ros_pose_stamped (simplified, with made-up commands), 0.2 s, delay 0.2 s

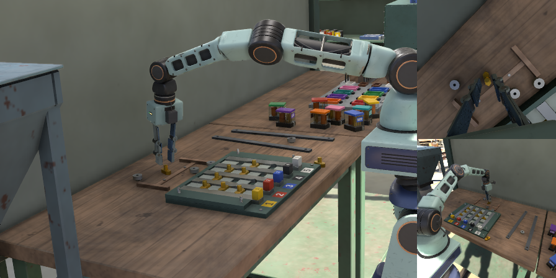R 740 87 937, 14 -7 -99, -46 -89 0, 30. Base. Camera -335 1634 1539, 49 -83 -28, -87 -49 -6
pose: {position: {x: 0.7399, y: 0.0866, z: 0.9371}, orientation: {x: 0.969, y: -0.234, z: 0.076, w: 0.019}}
gripper: {position: 0.0300}
base: {forward: 0.0000, left: 0.0000, turn_left: 0.000}

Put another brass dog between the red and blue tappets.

pose: {position: {x: 0.7395, y: 0.0874, z: 0.9179}, orientation: {x: 0.969, y: -0.235, z: 0.078, w: 0.017}}
gripper: {position: 0.0195}
